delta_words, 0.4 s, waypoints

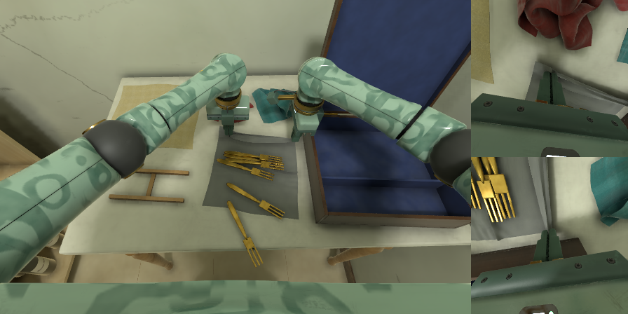R 175 530 401, 0 100 -1, 0 1 100, 2. L -20 538 430, 0 100 0, 100 0 -1, 2. Base. Head 0 58. Camera 565, 0 85 53, 100 0 0

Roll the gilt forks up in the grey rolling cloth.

R right 1 down 4 away 2 tipaway 0 open 1 L left 1 down 4 away 2 tipaway 0 open 1
